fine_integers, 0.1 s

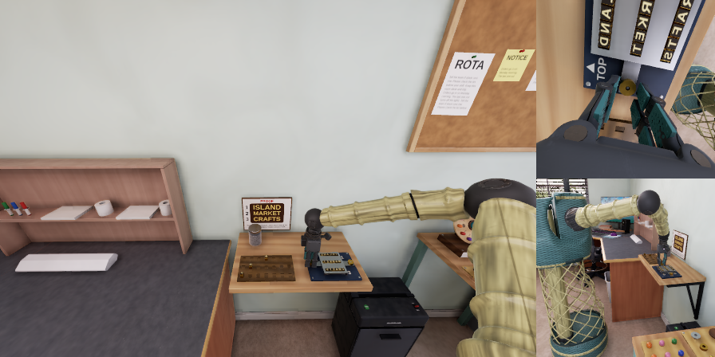R 665 -371 44, -1 0 -100, -94 34 1, 30. Base. Camera 139 -26 728, 88 -24 -41, -26 -96 0
66497,-37069,4391,17972,-25676,-22,3039,0,0,0

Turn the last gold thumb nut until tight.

66026,-37050,4452,23240,-21033,-13,3042,7,0,5
